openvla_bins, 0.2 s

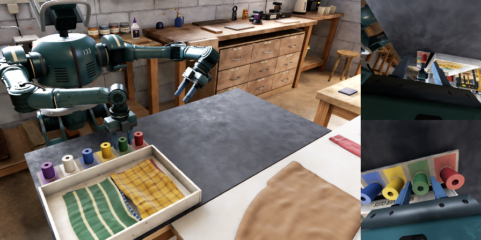R -222 91 1032, -2 87 50, 81 -27 52, 48. L 7 -101 1140, -58 81 10, 50 44 -74, 58. Base. Camera 651, 2 -87 -50

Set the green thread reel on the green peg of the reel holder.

128 114 120 128 128 128 111 128 128 128 128 128 128 135 128 128 128
